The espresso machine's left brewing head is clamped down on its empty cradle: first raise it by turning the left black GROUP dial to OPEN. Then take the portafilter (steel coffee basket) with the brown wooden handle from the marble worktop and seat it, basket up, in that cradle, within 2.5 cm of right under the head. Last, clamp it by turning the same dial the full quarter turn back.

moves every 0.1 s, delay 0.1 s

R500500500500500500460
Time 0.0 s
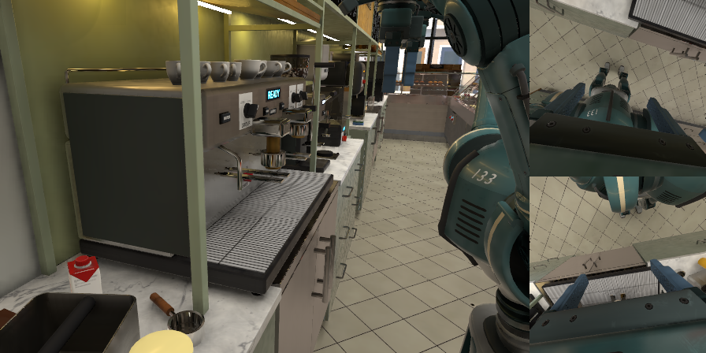C517 R584511487499600500470499405110e647492505 L554511429500600501530499595110e558487360

R499501500499501500460
R498501500497502500460e497503506
R497503499494504500460e495507512
R495504499491506501460
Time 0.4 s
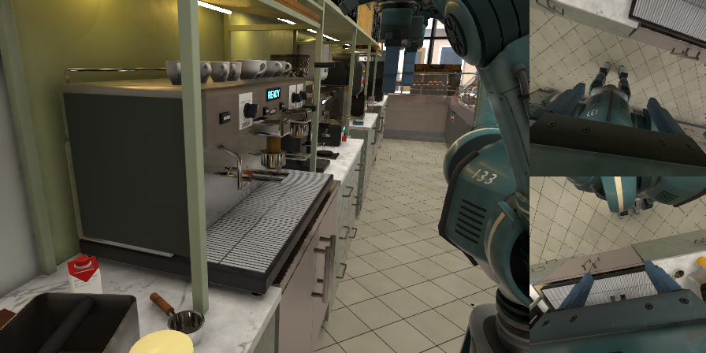C517 R583511487499600497468496405087e647493506 L554511429500600501530499595110e558487360

R492505499487509501460
R490506498484511501461
R488507498481513501500
R487508498479515500500
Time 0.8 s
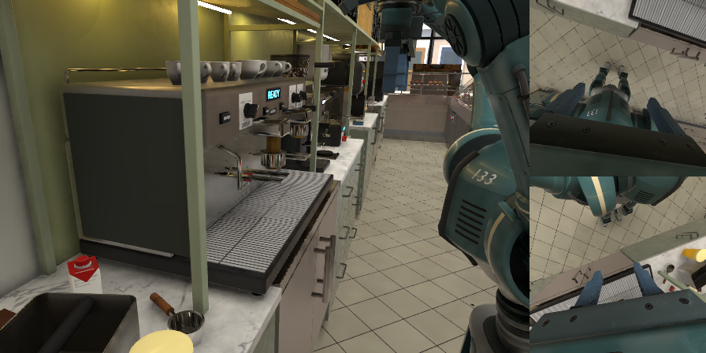C517 R579514486495597477455477413051e646496511 L554511429500600501530499595110e558487360

R486507499478516500500
R486506499478516500500
R486505498478517499500
R485505499478517499500
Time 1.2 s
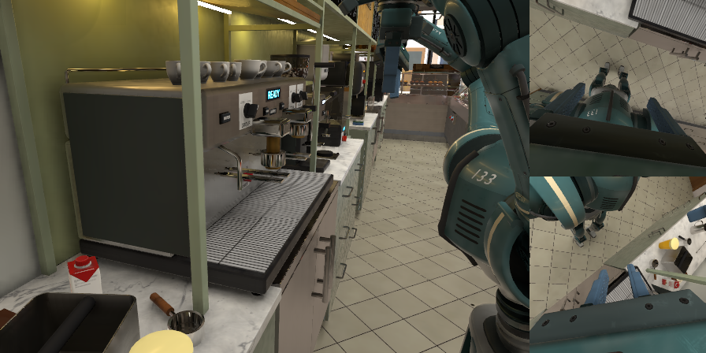C517 R573517486486584448437452439034e647503519 L554511429500600501530499595110e558487360

R485505500478517499500
R484505501478517499500
R484505501478517499500
R483506501478516499500
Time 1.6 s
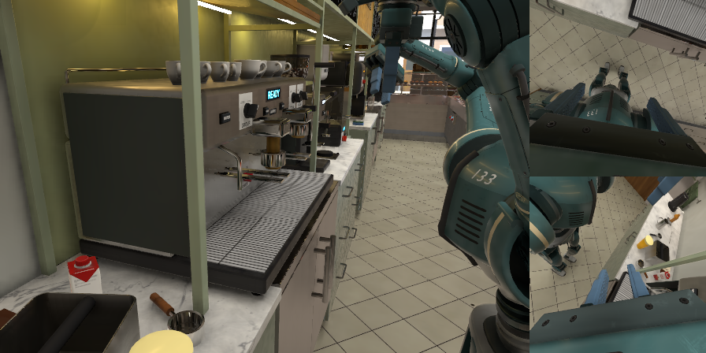C517 R566519486472564429425439475034e650513526 L554511429500600501530499595110e558487360

R482506502478517500500
R481505503479517501500
R481505504479517501500
R481506505478517501500e506539511
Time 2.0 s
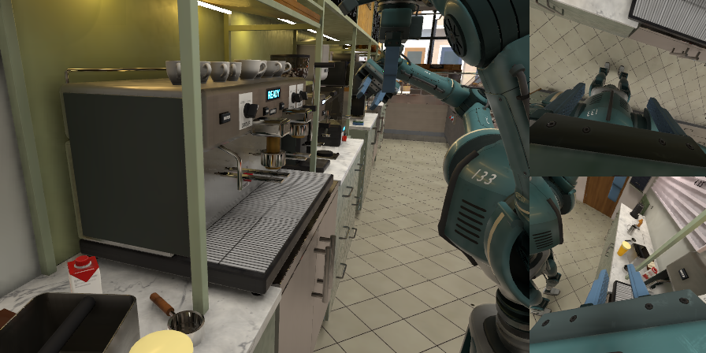C517 R558522487452539421424437515034e654527533 L554511429500600501530499595110e558487360

R480505504478517501500e505536508
R479504504478517501500e509523502
R479504504478516501500e513509497
R478504506477517500500
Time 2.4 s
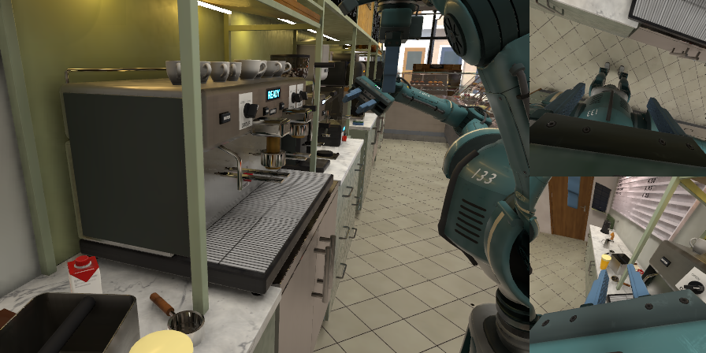C517 R550524488433512427433447552034e657542536 L554511429500600501530499595110e558487360

R478503507477517499500
R477503508477516499500
R477502508477516499500
R477502508477516498500
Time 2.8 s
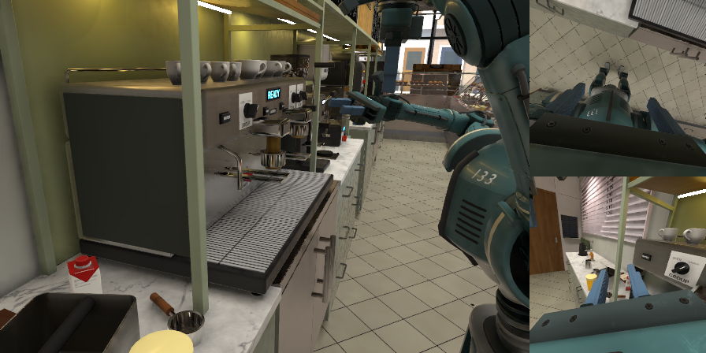C517 R540525491418490444449471581034e659545536 L554511429500600501530499595110e558487360

R477503509477515496500
R476503510478514495500
R475503511477515494500
R475503511477515494500
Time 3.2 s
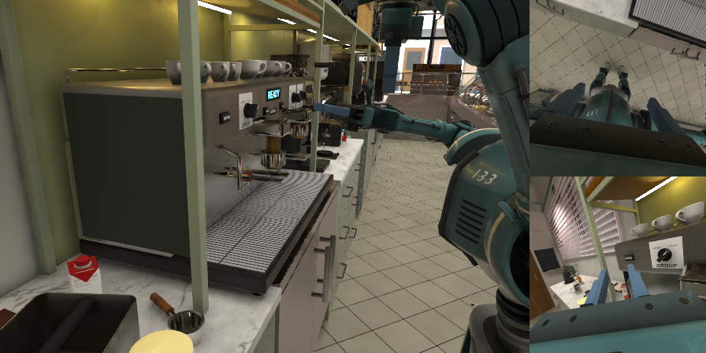C517 R530526495407480469467503594034e651552539 L554511429500600501530499595110e558487360

R475504512478515494500e462516508
R475504512478515494500e459513506
R475504513478516494500e453512502
R476504513478516493500
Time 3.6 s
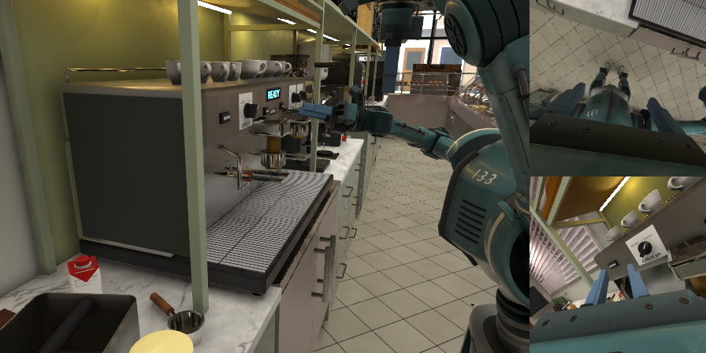C517 R519527499402482497490538592034e635559543 L554511429500600501530499595110e558487360

R479505513480516493500
R483504512482516495500
R486503509485514496500
R489502507488511497500
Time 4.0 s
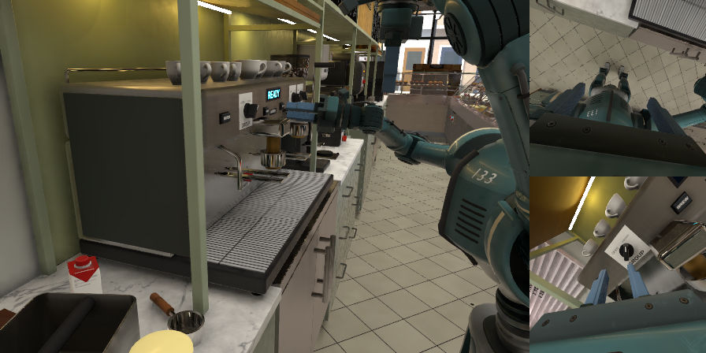C517 R511529504403493523514563577034e615563541 L554511429500600501530499595110e558487360

R492501506492509497500
R496501504495506498500
R498500502497503499500
hold
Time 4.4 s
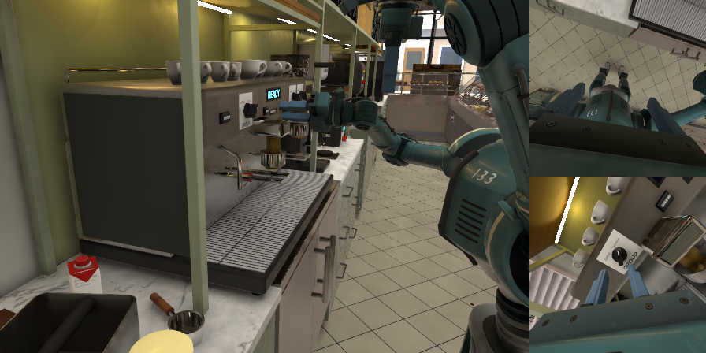C517 R508530506406500534524570567034e604564539 L554511429500600501530499595110e558487360

hold
hold
R496500502
R491500504
R483501506
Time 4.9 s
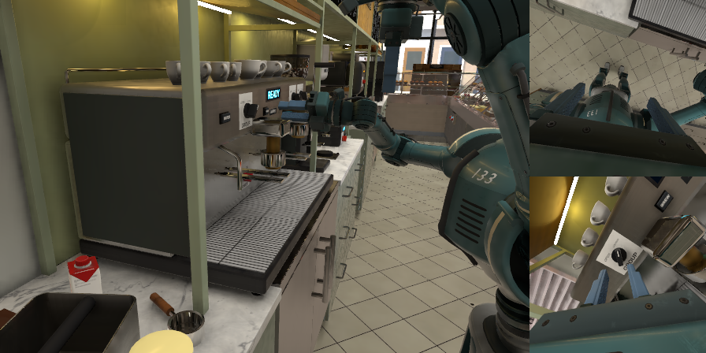C517 R507530507406500534524571566034e603564538 L554511429500600501530499595110e558487360

R477501508
R473501510
R473500510
R477499508500500501500
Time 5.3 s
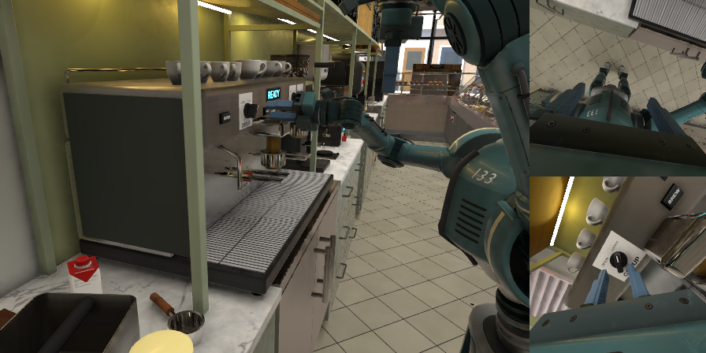C517 R498530510406501534525571566034e599565537 L554511429500600501530499595110e558487360

R482499506
R487500505
R490500504
R493500502
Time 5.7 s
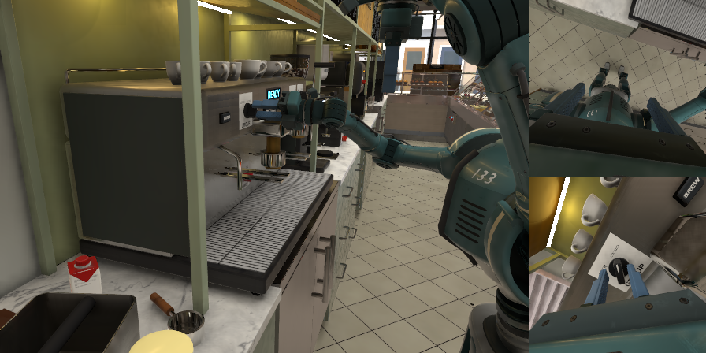C517 R489530513406500534524571567034e595565535 L554511429500600501530499595110e558487360

R496500501
hold
hold
R500499500500500500466
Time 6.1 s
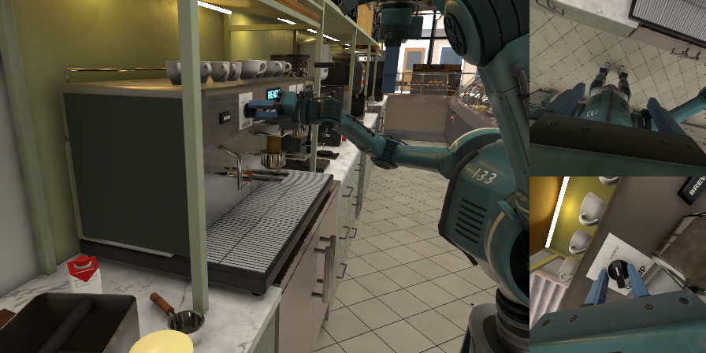C517 R487530514406500534524571567034e593565534 L554511429500600501530499595110e558487360

hold
hold
hold
hold
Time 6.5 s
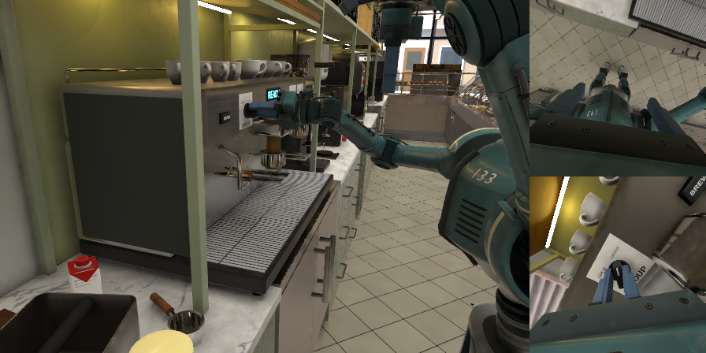C517 R487530514406500535525571566013e593565534 L554511429500600501530499595110e558487360

hold
hold
hold
R500499499508500498500
R500499499517500494500
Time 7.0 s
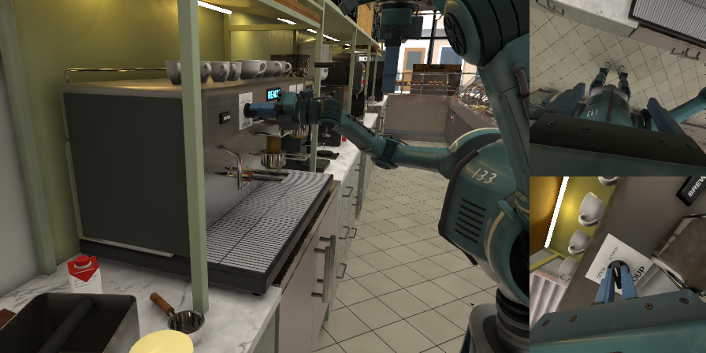C517 R487530514406500534525570567013e594565534 L554511429500600501530499595110e558487360

R500499499527500491500
R500499499534500488500
R500500500540500486500
R500500501544500484500
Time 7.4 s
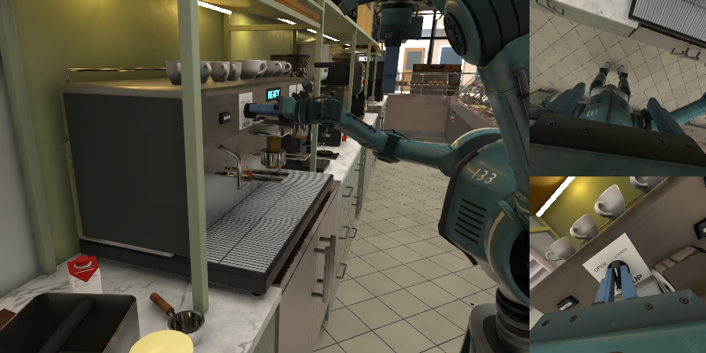C517 R487530514406500534533531589013e595561536 L554511429500600501530499595110e558487360

R501500501546500484500
R501501502545500484500
R501501503541500485500
R501501504536500487500
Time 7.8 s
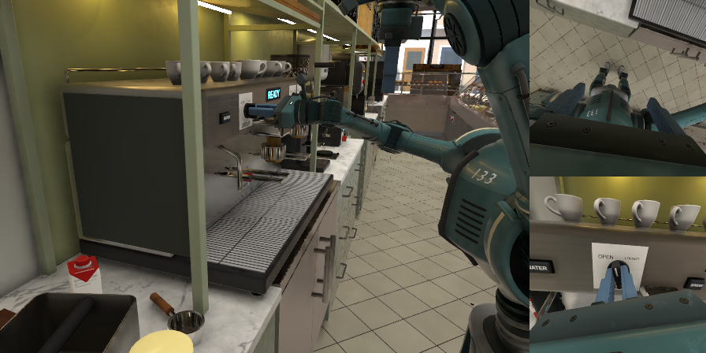C517 R487530513406500534532461586013e597554537 L554511429500600501530499595110e558487360

R502500505528500490500
R502500505520500493500
R502500505511500496500
hold
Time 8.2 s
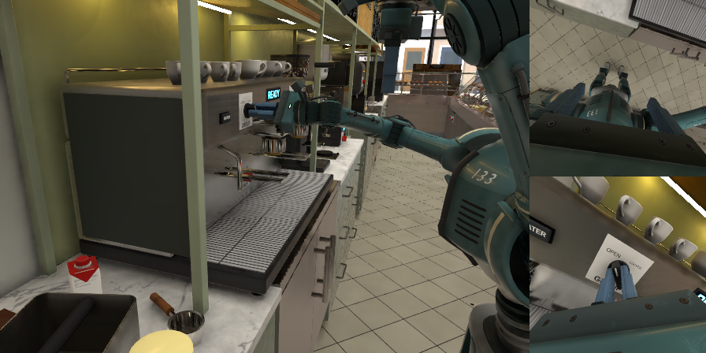C517 R487530512406500534524428566013e598549537 L554511429500600501530499595110e558487360

hold
R501500501500500500500 L501499501
hold
hold
hold
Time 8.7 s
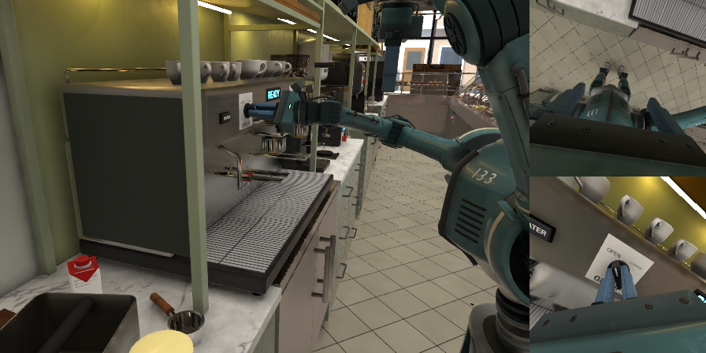C517 R487530512406500534524428565013e598549537 L554510429500600501530499595110e558487360

R500500500 L500499500
hold
hold
hold
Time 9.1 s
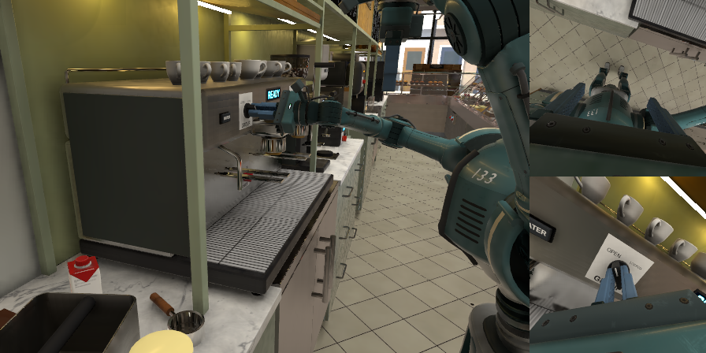C517 R487530512406500534524428565013e598549537 L554510429500600501530499595110e558487360

R500500500500500500521
hold
hold
hold
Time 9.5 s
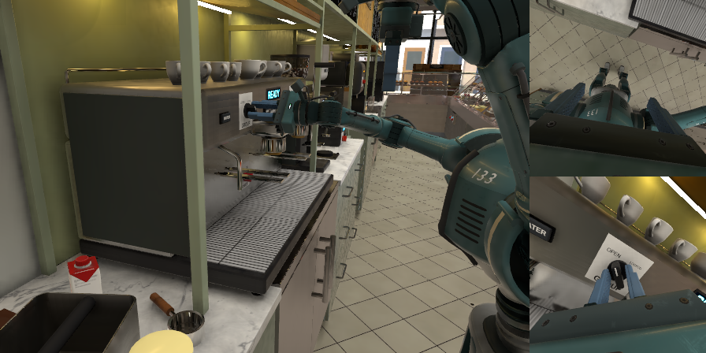C517 R487530513406500534524428565032e598549537 L554510429500600501530499595110e558487360

hold
R503500501
R507499502501500499500
R511500500
R514503493500499500500
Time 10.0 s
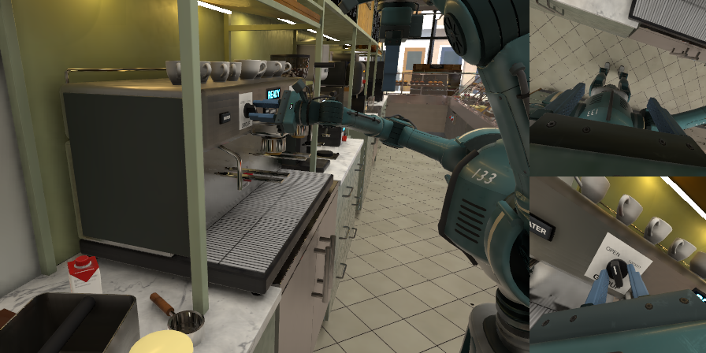C517 R488530513406500534524428565034e599549537 L554510429500600501530499595110e558487360

R515509485497499500500
R515516479495499499500
R513525471493499498500
R509532466492499498540
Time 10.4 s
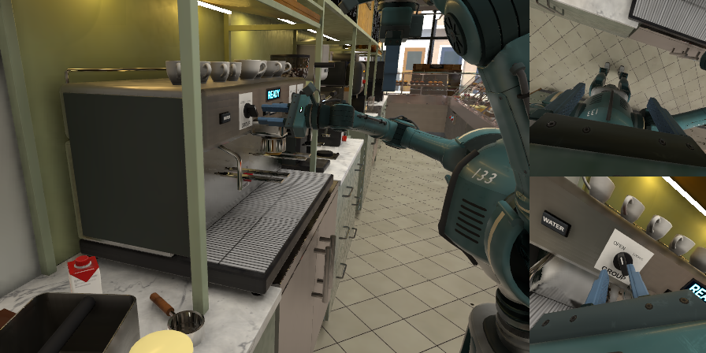C517 R495534507406502533523430568034e602550538 L554510429500600501530499595110e558487360

R505535462490499498540
R502537461490499498540
R501538460490499498540
R499538460489499498540
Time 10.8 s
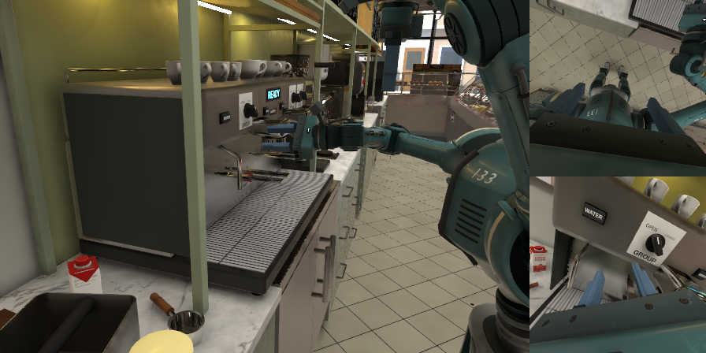C517 R497548491405508531520440577054e594555535 L554510429500600501530499595110e558487360

R496537460489499498500
R493537461490499498500
R490537460490500497500
R488536461490501497500
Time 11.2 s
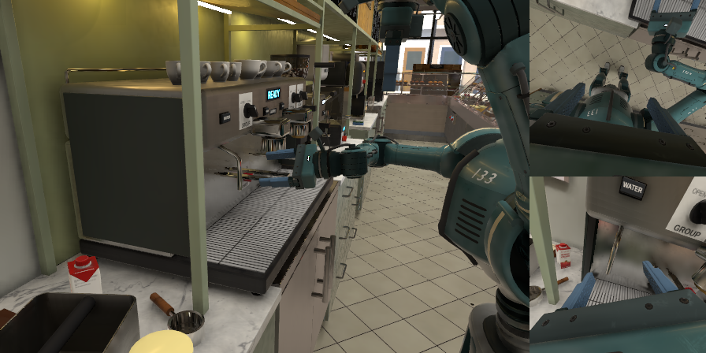C517 R496564474405516527517453586090e581564527 L554510429500600501530499595110e558487360

R486536462490501498500
R484536462490501498500
R483535462490501498500
R483535462490501498500
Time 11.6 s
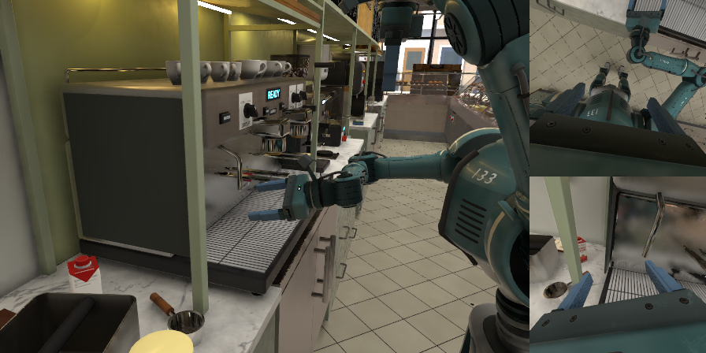C517 R490580457406523526517466592094e570574513 L554510429500600501530499595110e558487360

R482535462490501497500
R482535462491501497500
R482534463491502498500
R482535463490502498500
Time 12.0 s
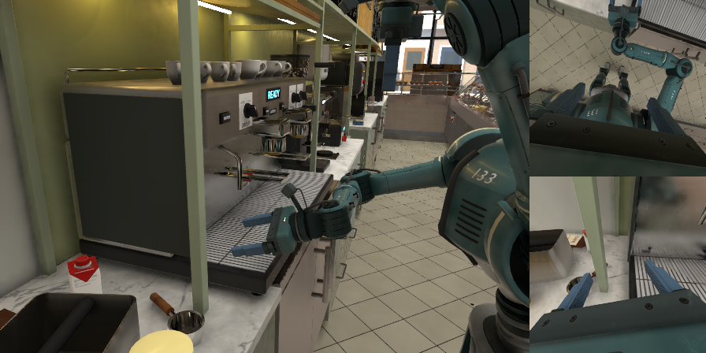C517 R482595441408530524518479596094e563583497 L554510429500600501530499595110e558487360

R482535463490502498500
R482534464491502497500
R483532468492502497500
R485527473493502498500
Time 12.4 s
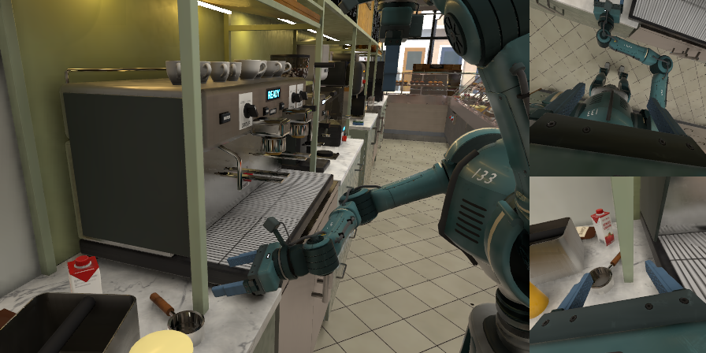C517 R474610425410537523521492597094e560590479 L554510429500600501530499595110e558487360

R488520480495501499500
R492512488497501499500
R496507494498500499500
R499503498
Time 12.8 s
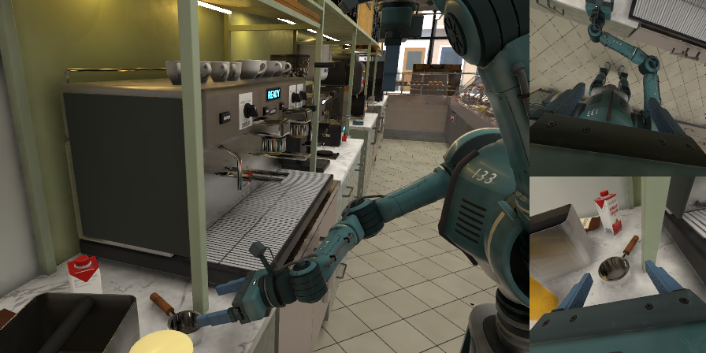C517 R469619416411540522524499597094e559592467 L554510429500600501530499595110e558487360

hold
hold
hold
hold
R497502500
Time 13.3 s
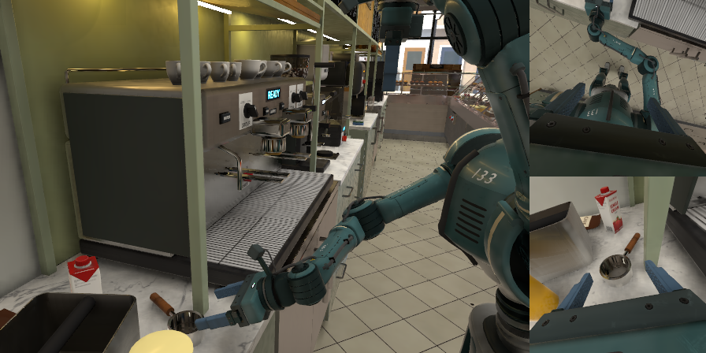C517 R469620415411541521523500597094e559592466 L554510429500600501530499595110e558487360

R494505500500499500500
R489509500500498500500
R485512500500497500500
R482515500499497501500
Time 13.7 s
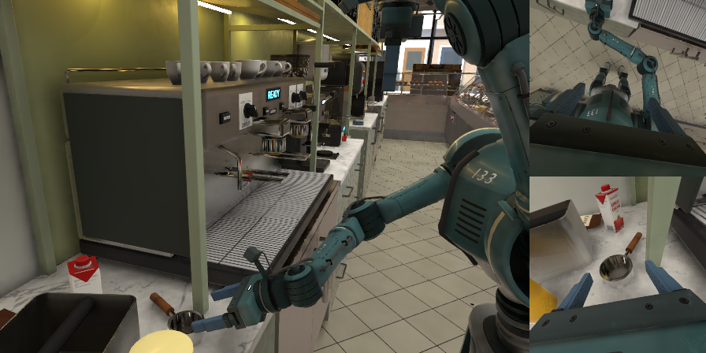C517 R466622415411541520522500598094e559592465 L554510429500600501530499595110e558487360

R481516500499497501500
R482514501500497500500
R484511501
R487509501500499500500
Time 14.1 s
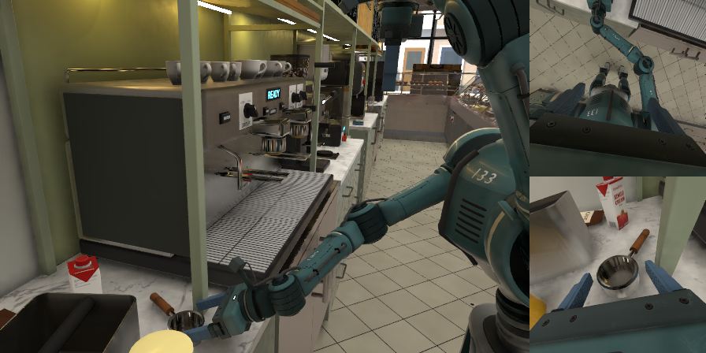C517 R458629415410541516518500598094e559592460 L554510429500600501530499595110e558487360

R491506500
R494504501
R496502501
hold
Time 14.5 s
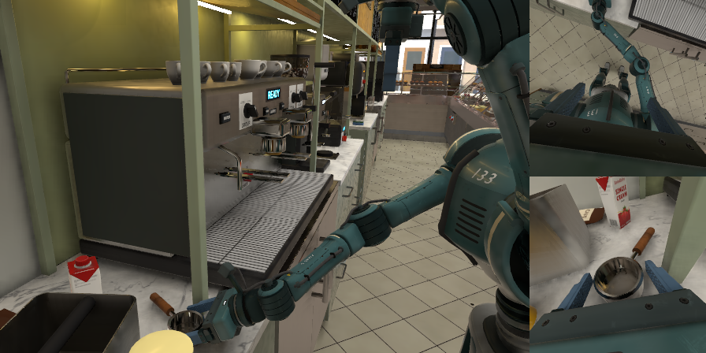C517 R454632416410541515517500599094e559590454 L554510429500600501530499595110e558487360

R500500500
R500500501500500500460
R500501501500500500460
R500500500500500500460
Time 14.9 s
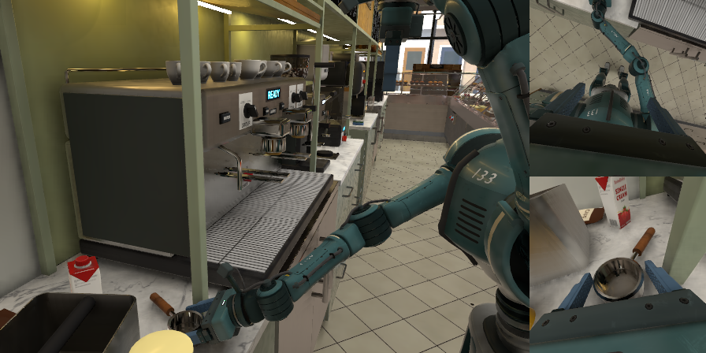C517 R454632416410541515517500599088e559590454 L554510429500600501530499595110e558487360

R500500500500500500460
R500500500500500500490
R500500500500500500490
R500500500500500500490
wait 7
R500501500
hold
hold
R502498498
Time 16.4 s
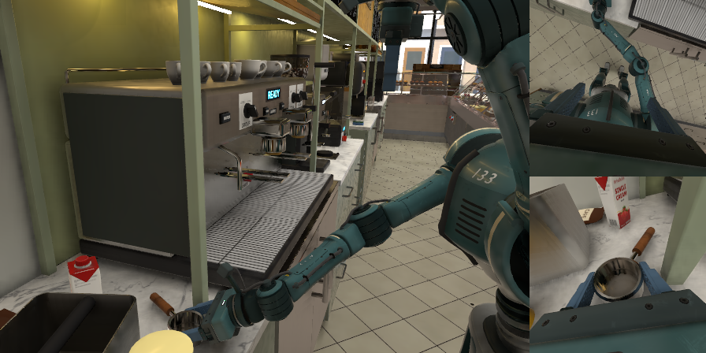C517 R454632416410541515517500599075e559590454 L554510429500600501530499595110e558487360

R505495496
R511490492500499500500
R518485487500498500500
R528481481501497501500
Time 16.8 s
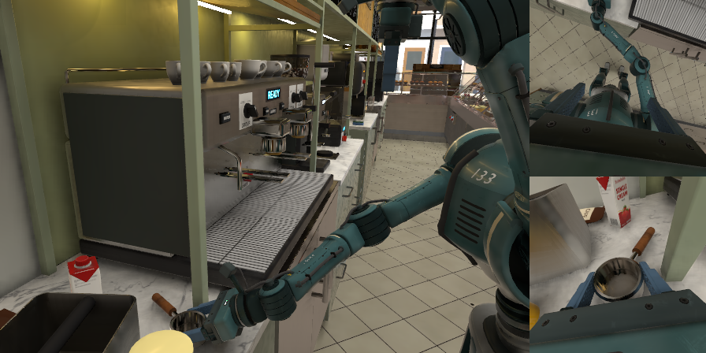C517 R456631414410541515516500599075e559591456 L554510429500600501530499595110e558487360

R535479476501497501500e500502515
R541479474501497501500
R543479477500497501500
R545478485500497500500
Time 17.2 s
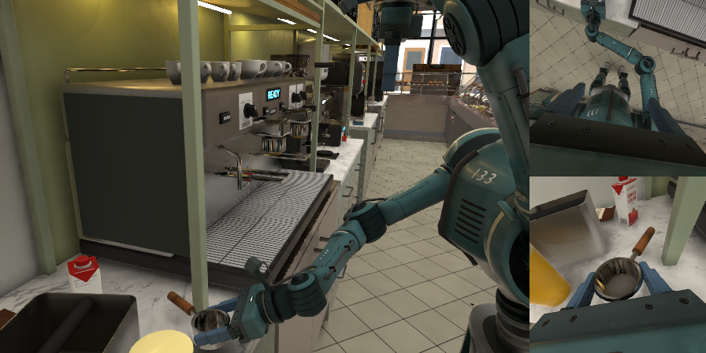C517 R470623405409541511513500599075e560592463 L554510429500600501530499595110e558487360

R544476495
R540476509
R536476520501501501500
R530476533501503501500
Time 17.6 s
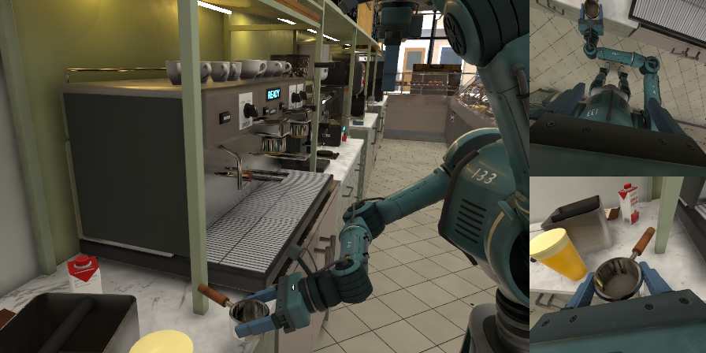C517 R489613403409541509510501600075e561594470 L554510429500600501530499595110e558487360

R525476541500503501500
R519477546500504501500
R516478549501504501500
R513478550501504501500
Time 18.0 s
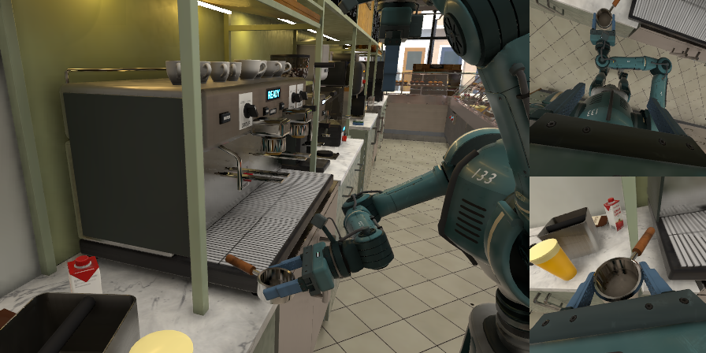C517 R500604419410541513514501599075e563593486 L554510429500600501530499595110e558487360

R512478551500504501500
R510478552500504501500
R509477552501504501500
R508476552501504501500
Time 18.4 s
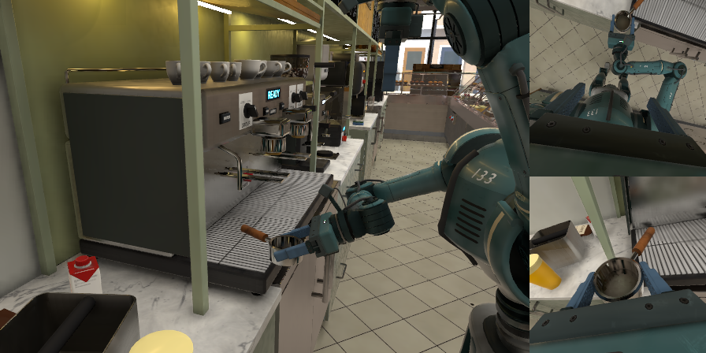C517 R506596440411541517519501598075e569590503 L554510429500600501530499595110e558487360

R507476551500504501500
R506476550500503501500
R505476550501503501500
R506478550501503501500
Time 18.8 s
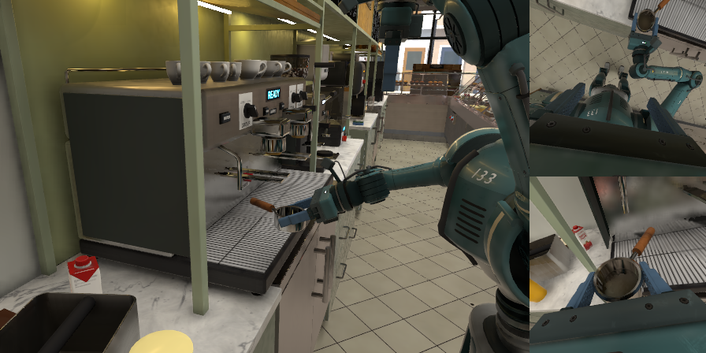C517 R509586463411541521524501597075e580583520 L554510429500600501530499595110e558487360

R506479551500503501500
R508481551500503501500
R509484552501503501500
R511489552501503501500
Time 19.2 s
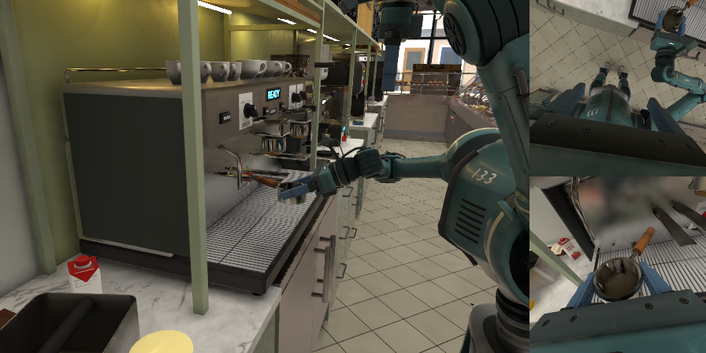C517 R512578484412541525528501596075e597576534 L554510429500600501530499595110e558487360

R513493553501503501500
R513496552501503500500
R512497551500503500500
R510497544500503501500
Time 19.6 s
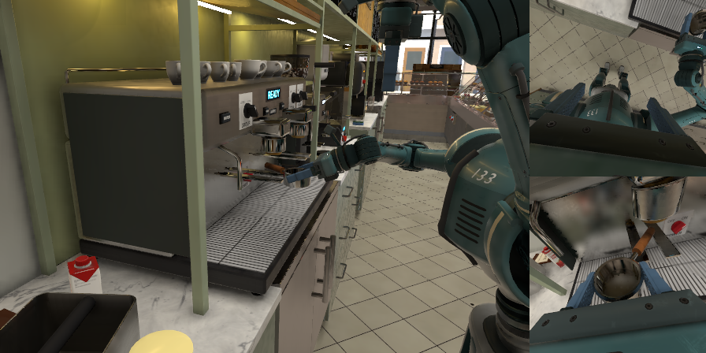C517 R517575508413541529531500595075e619568542 L554510429500600501530499595110e558487360

R508498537
R505498526
R503498516501501500500
R501498507
